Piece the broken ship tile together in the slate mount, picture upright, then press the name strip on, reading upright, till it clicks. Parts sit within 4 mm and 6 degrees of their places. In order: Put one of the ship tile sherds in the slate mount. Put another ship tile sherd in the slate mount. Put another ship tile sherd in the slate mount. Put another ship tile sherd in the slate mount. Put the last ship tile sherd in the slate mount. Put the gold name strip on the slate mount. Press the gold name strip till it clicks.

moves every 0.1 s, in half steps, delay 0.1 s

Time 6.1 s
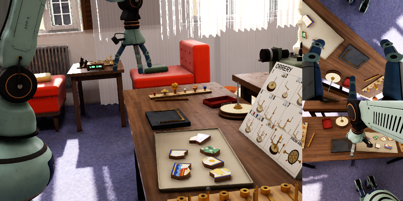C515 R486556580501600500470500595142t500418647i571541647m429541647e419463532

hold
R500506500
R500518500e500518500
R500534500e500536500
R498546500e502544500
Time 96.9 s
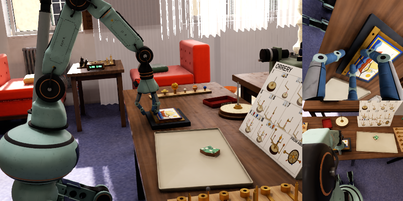C515 R497611613502600500599498516045t500470647i527515647m474515646e433487606

R498506500
R500510498
R500512500
R500512500
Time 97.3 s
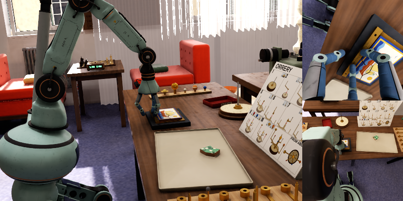C515 R497612613500600500599500516044t500470647i526515647m474515646e435488606

R500516500
R498520500
R498522500i499501501m500501501
R498524500
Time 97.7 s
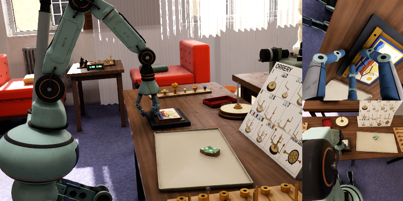C515 R497613613502600500599498516044t500470647i526513645m474514645e436488606

Ri499502502m500501502
Ri499503502
Rm500502503
Rm500503503
R496518500t500492500i507508503m493507503
R496500500t500480500i520516502m479515502
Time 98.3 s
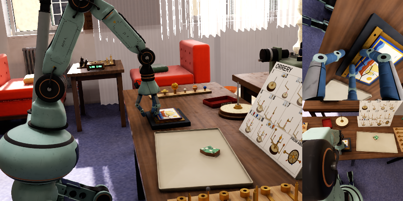C515 R497613613502600500599498516045t500468647i526514646m474514646e435488606

R498478500t500472500i533523500m466522500
R496452500i535522497m464522497
R488436497i513506498m484509497
R482430496i499497499m501498499
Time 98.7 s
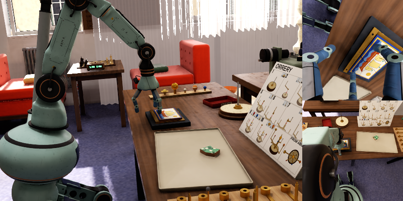C515 R495602613501600500599499516115t500441647i558535646m441536645e429485605

R480434498i493494501m508494501
R478444497
R478456497
R482468498i499499500
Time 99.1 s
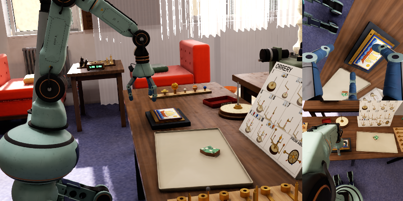C515 R490590612501600500599499516105t500441647i552531647m448531647e417482603

R488480499m501499500
hold
R500498500
hold
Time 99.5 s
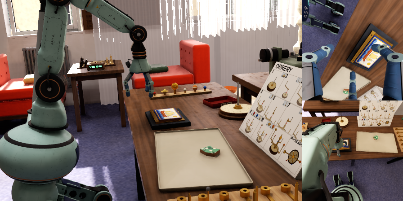C515 R489589612500600499599500516104t500440647i552530646m448530646e415481603

hold
hold
hold
hold
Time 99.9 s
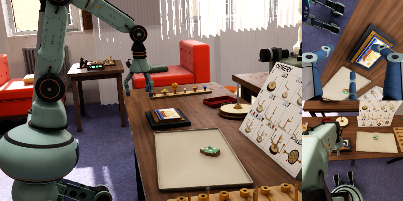C515 R489589612500600499599500516104t500440647i552530646m448530646e415481603

hold
hold
hold
hold
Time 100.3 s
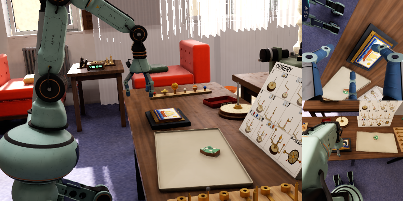C515 R489589612500600499599500516104t500440647i552530646m448530646e415481603

done
